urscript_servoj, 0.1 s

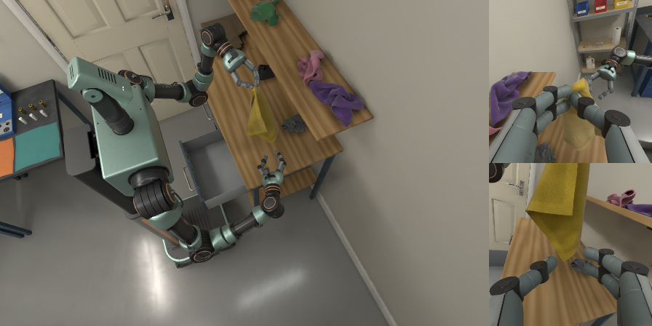R joints 4 20 105 92 -68 2, 514 -116 1086, 36 92 -18, 89 -28 37, 34, tips 0 -26 145, 12 25 146, -12 25 146. L joints 43 10 119 71 -103 57, 519 79 1329, 34 -83 -44, -93 -24 -26, 0, tips 0 6 145, 12 -6 146, -12 -7 146. Torso joints 807. Base. Camera 277 -608 2148, 10 43 -90, 93 -35 -6
servoj([0.0613, 0.3563, 1.8386, 1.6111, -1.1859, 0.0322]) # right
rq_move(187) # right
set_thumb([0.000, -0.026, 0.145]) # right
set_index([0.012, 0.025, 0.146]) # right
set_middle([-0.012, 0.025, 0.146]) # right
servoj([0.7493, 0.1832, 2.0693, 1.2366, -1.8059, 0.9943]) # left
rq_move(255) # left
set_thumb([0.000, 0.006, 0.145]) # left
set_index([0.012, -0.006, 0.146]) # left
set_middle([-0.012, -0.007, 0.146]) # left
set_torso([0.807])
set_base([0.000, 0.000, 0.0000])

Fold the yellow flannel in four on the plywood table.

servoj([0.7491, 0.1837, 2.0687, 1.2373, -1.8049, 0.9935]) # left
set_thumb([0.000, -0.016, 0.132]) # left
set_index([0.012, 0.010, 0.138]) # left
set_middle([-0.012, 0.010, 0.138]) # left
